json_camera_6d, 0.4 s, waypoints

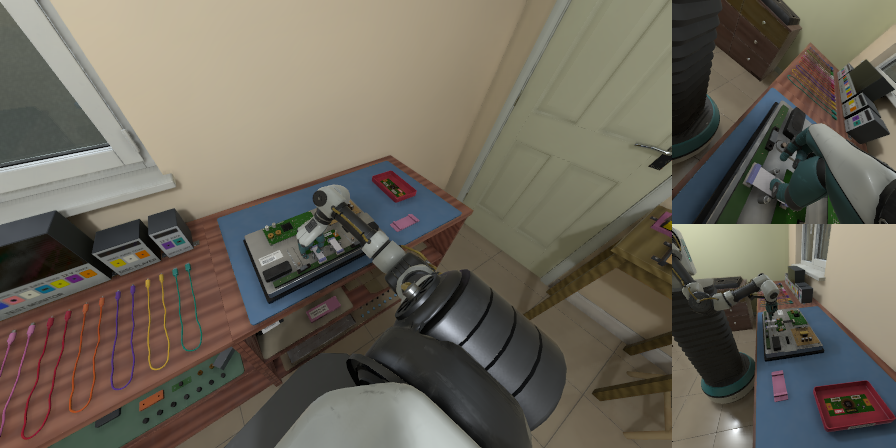R -82 101 777, 1 68 73, -86 38 -34, 16, tips 15 25 124, 16 69 126, 6 44 74, -10 41 66, -22 39 60. Base. Head -46 46. Camera 714, 0 -69 -72
{"arm": {"position": [-0.082, 0.101, 0.777], "rotation": [0.509, 0.628, -0.588, -0.861, 0.376, -0.343], "gripper": 0.016, "thumb": [0.015, 0.025, 0.124], "index": [0.016, 0.069, 0.126], "middle": [0.006, 0.044, 0.074], "ring": [-0.010, 0.041, 0.066], "little": [-0.022, 0.039, 0.060]}, "base": [0.000, 0.000, 0.000], "head": [-0.798, 0.799]}

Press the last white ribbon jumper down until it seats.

{"arm": {"position": [-0.082, 0.099, 0.775], "rotation": [0.509, 0.622, -0.595, -0.861, 0.365, -0.355], "gripper": 0.017, "thumb": [0.015, 0.024, 0.126], "index": [0.016, 0.068, 0.126], "middle": [0.006, 0.044, 0.074], "ring": [-0.010, 0.041, 0.065], "little": [-0.021, 0.039, 0.059]}, "base": [0.000, 0.000, 0.000], "head": [-0.797, 0.799]}
